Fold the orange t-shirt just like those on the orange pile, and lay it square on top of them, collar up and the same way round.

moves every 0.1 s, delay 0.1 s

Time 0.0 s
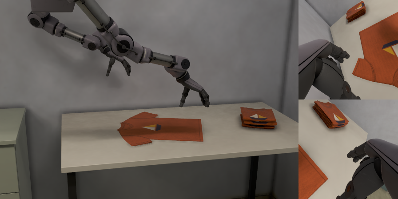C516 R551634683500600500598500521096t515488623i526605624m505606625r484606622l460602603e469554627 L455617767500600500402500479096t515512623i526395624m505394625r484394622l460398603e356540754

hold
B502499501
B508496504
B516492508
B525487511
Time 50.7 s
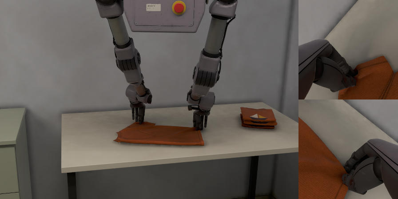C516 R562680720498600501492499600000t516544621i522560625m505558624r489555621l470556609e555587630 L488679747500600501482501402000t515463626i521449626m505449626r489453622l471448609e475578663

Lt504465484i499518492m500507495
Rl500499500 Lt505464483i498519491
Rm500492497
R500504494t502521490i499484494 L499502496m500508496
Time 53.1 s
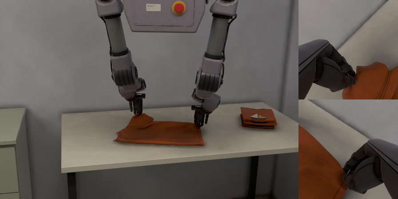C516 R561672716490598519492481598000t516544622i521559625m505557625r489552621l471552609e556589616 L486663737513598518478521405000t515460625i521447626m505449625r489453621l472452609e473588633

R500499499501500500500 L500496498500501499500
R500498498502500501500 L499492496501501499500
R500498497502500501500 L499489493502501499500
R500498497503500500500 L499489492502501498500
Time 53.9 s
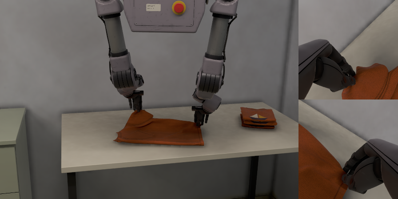C516 R561671715489596524492475597000t516544622i521559625m505557625r489552621l471552609e557589613 L485656733516596522477525406000t515460625i521447626m505449625r489453621l472452609e473588625

R500499496504500500500 L498493486503501499500
R499499496504500501500 L497494484503501499500
R500500495503500501500 L499495482503501499500
R499500494503500500500 L498495480503501499500
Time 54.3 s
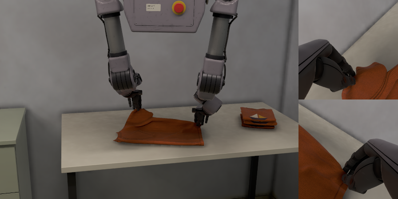C516 R561670713488595530493469595000t516544622i521559625m505557625r489552621l471552609e557589610 L485653727518595525476529407000t515460625i521447626m505449625r489453621l472452609e472588617

R499500494504499500500 L498497479503501499500
R500500494504499501500 L498499479504500499500
R501500494503500501500 L498502479504500499500
R500500494503500500500 L498505480504500499500
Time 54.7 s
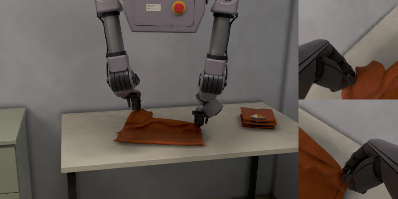C516 R561670711487593534492465593000t516544622i521559625m505557625r489552621l471552609e559589606 L484652719519594530475534409000t515460625i521447626m505449625r489453621l472452609e471587608

R499501494503500500500 L498508480504500499500
R500502494503500500500 L498511481504501499500
R500502494504500500500 L498513481504501499500
R499503495504500500500 L498513483504500499500
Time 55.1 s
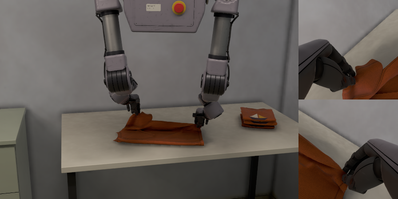C516 R561671709488591538492460592000t516544622i521559625m505557625r489552621l471552609e560588604 L483655710521591535476540411000t515460625i521447626m505449625r489453621l472452609e469585600

R500503495503500500500 L499513483503500499500
R500503495503500500500 L499513485503501500500
R499503496503500500500 L499513486
R500503495503500500500 L499513487502500500500
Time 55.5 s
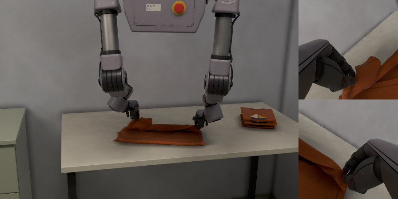C516 R561672707488589543492456589000t516544622i521559625m505557625r489552621l471552609e563588602 L482660703522589540475544414000t515460625i521447626m505449625r489453621l472452609e464584596

R499503496503500500500 L499514488502500500500
R499503496503500500500 L499514489502501500500
R499503497503500500500 L499514490502501500500
R500503497503500500500 L500513491502501500500
